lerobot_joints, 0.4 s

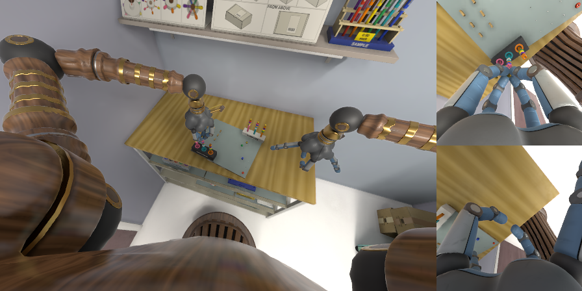R joints 71 95 -107 132 82 -74 -106, 493 -320 990, 0 0 -100, -98 22 0, 18, tips 0 -19 163, 146 0 157, 0 19 163, -146 0 158. L joints 51 98 -103 130 88 -75 159, 518 180 1023, 0 0 -100, -16 -99 0, 8, tips 0 14 178, 14 0 178, 0 -14 178, -14 0 178. Torso joints 388. Base. Camera 104 13 1618, 53 11 -84, 19 -98 0
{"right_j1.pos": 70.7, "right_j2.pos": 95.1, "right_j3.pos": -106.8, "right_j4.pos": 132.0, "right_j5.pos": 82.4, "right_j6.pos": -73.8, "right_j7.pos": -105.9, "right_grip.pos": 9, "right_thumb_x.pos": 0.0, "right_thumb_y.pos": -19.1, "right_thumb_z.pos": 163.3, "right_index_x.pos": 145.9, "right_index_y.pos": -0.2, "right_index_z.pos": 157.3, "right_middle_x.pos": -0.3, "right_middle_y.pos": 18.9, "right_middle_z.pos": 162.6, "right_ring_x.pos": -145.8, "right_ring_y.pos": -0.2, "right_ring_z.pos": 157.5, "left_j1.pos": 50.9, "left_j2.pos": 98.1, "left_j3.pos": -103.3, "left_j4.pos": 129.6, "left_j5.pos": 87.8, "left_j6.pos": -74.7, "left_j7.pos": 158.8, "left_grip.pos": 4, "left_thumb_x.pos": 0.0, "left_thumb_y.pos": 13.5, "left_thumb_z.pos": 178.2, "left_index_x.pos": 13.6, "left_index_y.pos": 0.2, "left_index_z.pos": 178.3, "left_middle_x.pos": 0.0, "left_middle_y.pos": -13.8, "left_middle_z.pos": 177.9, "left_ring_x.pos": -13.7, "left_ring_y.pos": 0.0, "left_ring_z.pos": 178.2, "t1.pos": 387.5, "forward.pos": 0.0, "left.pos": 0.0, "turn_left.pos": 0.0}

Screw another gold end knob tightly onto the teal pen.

{"right_j1.pos": 70.7, "right_j2.pos": 95.1, "right_j3.pos": -106.8, "right_j4.pos": 132.0, "right_j5.pos": 82.4, "right_j6.pos": -73.8, "right_j7.pos": -105.9, "right_grip.pos": 9, "right_thumb_x.pos": 0.0, "right_thumb_y.pos": -19.2, "right_thumb_z.pos": 163.3, "right_index_x.pos": 146.0, "right_index_y.pos": -0.3, "right_index_z.pos": 157.3, "right_middle_x.pos": -0.3, "right_middle_y.pos": 19.0, "right_middle_z.pos": 162.6, "right_ring_x.pos": -145.2, "right_ring_y.pos": -0.2, "right_ring_z.pos": 158.2, "left_j1.pos": 50.5, "left_j2.pos": 96.5, "left_j3.pos": -105.2, "left_j4.pos": 129.3, "left_j5.pos": 85.3, "left_j6.pos": -74.2, "left_j7.pos": 159.2, "left_grip.pos": 0, "left_thumb_x.pos": 0.0, "left_thumb_y.pos": 9.6, "left_thumb_z.pos": 176.1, "left_index_x.pos": 6.9, "left_index_y.pos": 0.1, "left_index_z.pos": 174.4, "left_middle_x.pos": 0.2, "left_middle_y.pos": -8.3, "left_middle_z.pos": 174.9, "left_ring_x.pos": -6.8, "left_ring_y.pos": -0.3, "left_ring_z.pos": 174.2, "t1.pos": 387.5, "forward.pos": 0.0, "left.pos": 0.1, "turn_left.pos": 0.0}
